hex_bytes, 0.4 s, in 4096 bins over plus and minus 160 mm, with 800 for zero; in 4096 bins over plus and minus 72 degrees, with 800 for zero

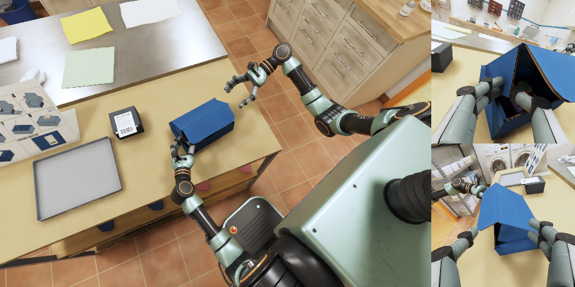R 92 704 527, -73 48 -49, -48 15 87, 86, tips 0 -52 146, 12 51 147, -12 51 147. L -121 792 369, -8 25 97, 96 -24 14, 2, tips 0 10 146, 12 -7 146, -12 -11 149. Base. Camera 1780, 2 91 41, 100 -2 0

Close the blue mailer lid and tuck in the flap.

99E861AA18DF7077005188008008008008008008008008008007F77F8800800800FFF800800800800800800800800800800800800
